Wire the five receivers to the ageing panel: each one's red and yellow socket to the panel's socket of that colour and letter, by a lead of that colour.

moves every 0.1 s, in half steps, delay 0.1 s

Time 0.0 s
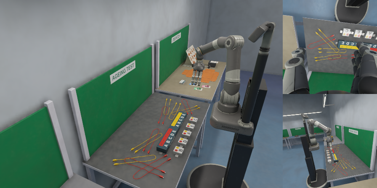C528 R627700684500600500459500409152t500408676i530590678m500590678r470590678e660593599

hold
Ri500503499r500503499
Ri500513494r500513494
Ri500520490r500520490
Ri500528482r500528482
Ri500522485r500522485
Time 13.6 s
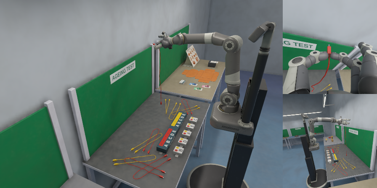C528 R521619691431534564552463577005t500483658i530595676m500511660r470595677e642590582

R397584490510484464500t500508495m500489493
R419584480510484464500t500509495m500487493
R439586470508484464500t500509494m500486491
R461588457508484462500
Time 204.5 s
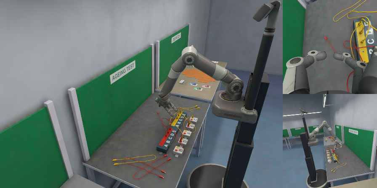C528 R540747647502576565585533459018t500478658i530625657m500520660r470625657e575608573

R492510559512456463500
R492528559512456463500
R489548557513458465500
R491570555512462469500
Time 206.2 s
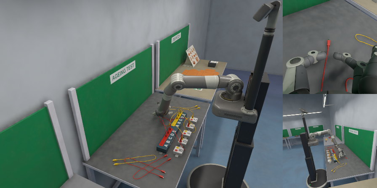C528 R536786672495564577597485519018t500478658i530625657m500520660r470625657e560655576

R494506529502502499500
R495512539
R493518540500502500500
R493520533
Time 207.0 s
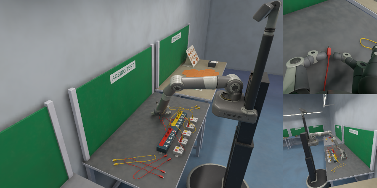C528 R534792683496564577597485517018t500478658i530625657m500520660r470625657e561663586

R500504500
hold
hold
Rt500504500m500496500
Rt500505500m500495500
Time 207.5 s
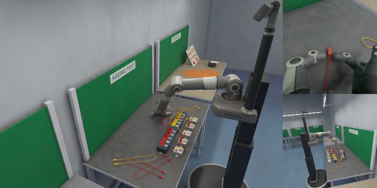C528 R534793683496564577597485518017t500479658i530625657m500519660r470625657e561664586

Rm500495500
Rt500504500m500495500
Rt500504500m500495500
Rm500495500
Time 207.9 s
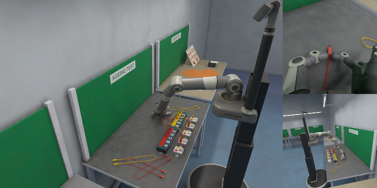C528 R534793683496564577597485518006t500484659i530625657m500513661r470625657e561664586

Rt500499499m500499499
Rt500502498i500497503m500495497r500497503
Ri500495504r500495505
Rt500504498i500494505m500494498r500494505
Ri500495504m500494497r500497503
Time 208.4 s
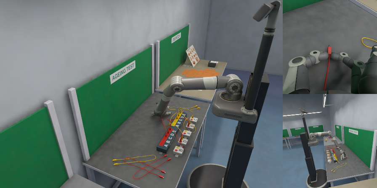C528 R534793683496564577597485518006t500484658i530621660m500512660r470622659e561664586

R500498500t500505498i500495504m500493497r500498501
R500496500t500505497i500495504m500493496r500501499
R500488500t500506497i500495504m500492496r500500499
R500480500i500496503m500491495r500501499
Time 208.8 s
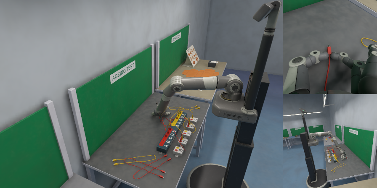C528 R534792683496564577597485518005t500484658i530616664m500512660r470616665e561663586

R500472500i500496502m500490495
R498468501t500507496i500497502m500489494r500503498
R500480500500502500500i500497502m500488494r500503498
Rt500508495i500498502m500488493r500502498
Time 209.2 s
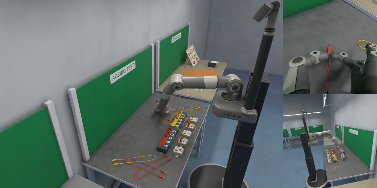C528 R534786683496563577597485517005t500484658i530611667m500512660r470614666e561658585

hold
Rt500509495i500497502m500486492
R500498500t500510494i500498501r500496503
R500490500i500498501m500485491r500493505
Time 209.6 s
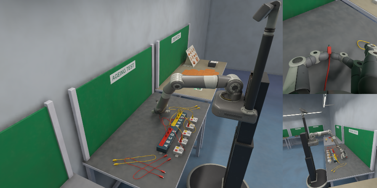C528 R534786683497564577597485517005t500484658i530609669m500512660r470615665e561658585

R500478500t500511494i500496502m500484491r500492505
R502456499i500494503m500483490r500494504
R508436498498502501500t500511493i500493504r500494503
R520420490491504505500i500493504r500493504e513404501
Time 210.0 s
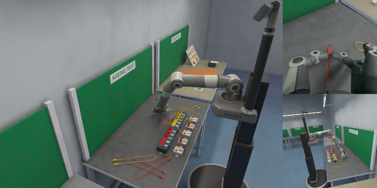C528 R534779683496564577597485517004t500484659i530604672m500512661r470607670e561649583

R533412484486508508500i500493503m500484490e522386504
R548410480479512512500t500510494r500494503e533376505
R561414474471516517500i500496502m500484491r500495502e548368513
R572420469466520520500m500485491r500496502e563366530
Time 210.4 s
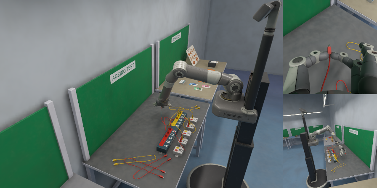C528 R542761679496573569599495512004t500484659i530596675m500512660r470600674e568623584

R578426467463522523500r500496502
R575442470463520523500
R568464474466518520500
R562480476468516518500
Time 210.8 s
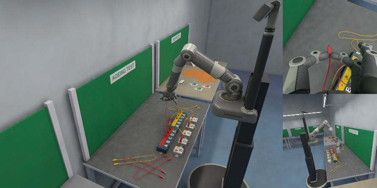C528 R557746672491587549599513496004t500484659i530595676m500512661r470595676e586598597

R557488475470516517500
R556494478471516517500
R554500478471516517500
R555502476468518518500
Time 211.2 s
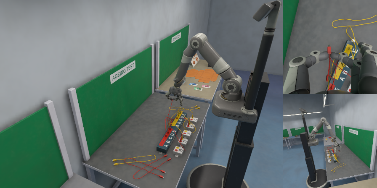C528 R569744666484594531595522480004t500484659i530595677m500512661r470595676e606588613

R568502470460522520500
R579502465452528520500
R585502463447530519500
R587508462445530518500
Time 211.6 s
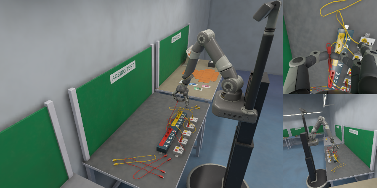C528 R584744659474596506586526455004t500484659i530595677m500512661r470595676e617586620

R588520464443534519500
R586536465442534517500
R580558469444532516500
R572578469450530514500e560604614
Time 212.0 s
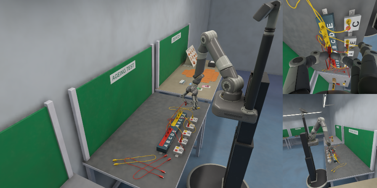C528 R602749650460588475568511428004t500484659i530595677m500512661r470595676e628597639

R557594475461524509500e555616603
R541596482474516505500
R520586490487508504500
R507568496496504501500
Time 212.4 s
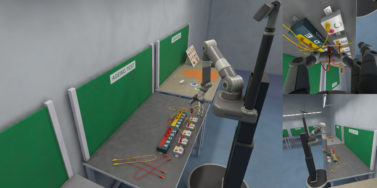C528 R613768645449577461556495417004t500484659i530595677m500512661r470595676e637621657

R504546499500502500500
R502528499
hold
hold
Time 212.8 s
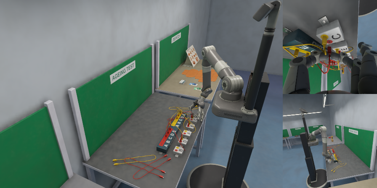C528 R613778645448576460555494417004t500484659i530595677m500512661r470595676e637628660

hold
R503504503502498499500
R505506503502498501500
R503506503501498502500
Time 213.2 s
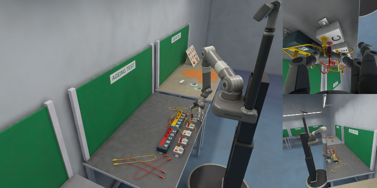C528 R613778645449576461556495417004t500484659i530595677m500512661r470595676e637628660

R503506503
R501506504
R501506504
R501506504
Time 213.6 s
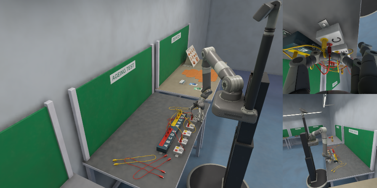C528 R613780645448576460557495418004t500484659i530595677m500512661r470595676e637630661

hold
hold
hold
R501504504502500499500t500514491i500501499m500478486r500501499
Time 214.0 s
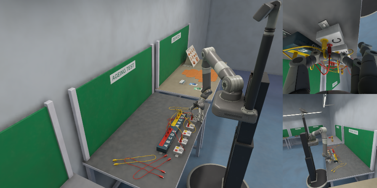C528 R613780645448576460557495418004t500484659i530595677m500512661r470595676e637630661

R501506504504498499500t500515490i500500499m500476484
R501506502509498489500r500500499
R499504502515500479500
R498502501516500475500r500499500
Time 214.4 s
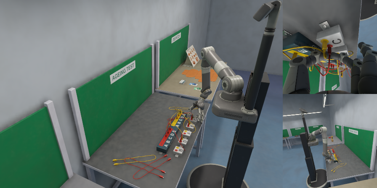C528 R613781645454582465557497418004t500484659i530595676m500512660r470595676e633626659

R498502501518498474500i500500501
R498502501518498474500
R500502500518500474500
R499502498518500474500
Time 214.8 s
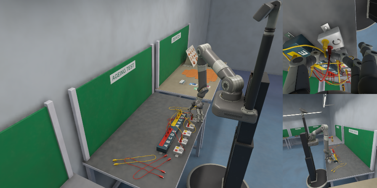C528 R613781645470592476557497418004t500484659i530595676m500512660r470594676e622619652

R498502499518498474500
R498502499518498474500
R497502497516498475500
R499500498510500483500
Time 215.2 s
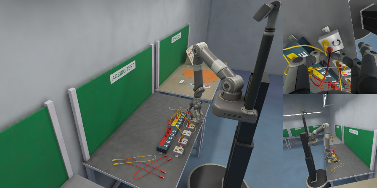C528 R613781645488598487557497418004t500484659i530595677m500512660r470594676e612615644

R502502499504500493500
R502502499
hold
Rt500518488m500473481
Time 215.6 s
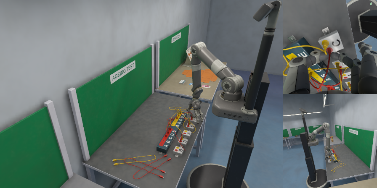C528 R613781645490599489557496418004t500484659i530595677m500512660r470594676e610615643

R502504499t500521485m500468476
R502506499m500468475
R502510499m500467475
R500512500
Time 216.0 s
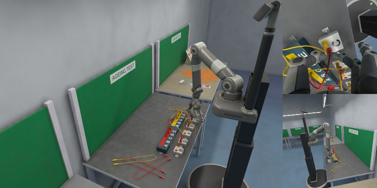C528 R613781645490599489557496418004t500485658i530595677m500512660r470594676e610615643

R500512500
R502510499
R502514499
R502516501
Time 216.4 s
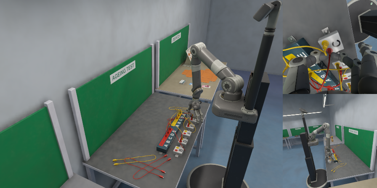C528 R613782645490599489557497418005t500485658i530595677m500513660r470594676e610616643

hold
R501514502
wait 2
R501510502
R501504502t500521486i500500499m500467476
R501502502t500515490i500508496m500475483r500508497
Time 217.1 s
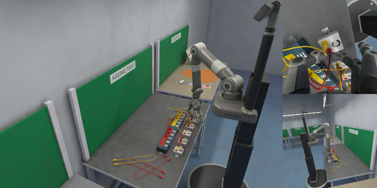C528 R613782645490599489557496418005t500485658i530595677m500512660r470594676e610616643

R501498502t500503497i500520488m500492494r500519490
R501496502t500494500i500528482m500506499r500524486
R501492502t500493500m500508499r500522485
R503478503t500493500i500514490m500510500r500514489
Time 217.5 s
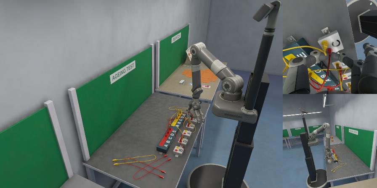C528 R613782645491599489557496418007t500483658i530616664m500513659r470614666e610615643

R503462503t500494500m500505501
R499440511t500497500r500503497
R491422519t500499500
R482406532t500501500
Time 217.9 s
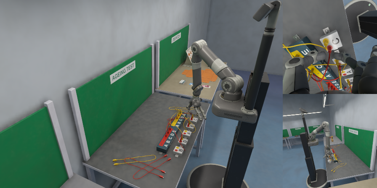C528 R613771647491599489557497418020t500477658i530625657m500520660r470624657e609604634

R476402540
R483432528
R493466510t500501500
R499472504499500498500
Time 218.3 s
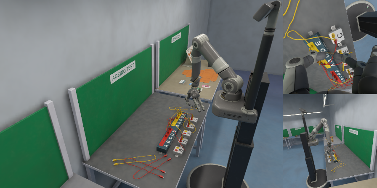C528 R609754653491599489557496418019t500478658i530625657m500520660r470624657e607595622

R502462508501500496500
R506464521505500488500
R512472540508502479500
R518486563513504467500
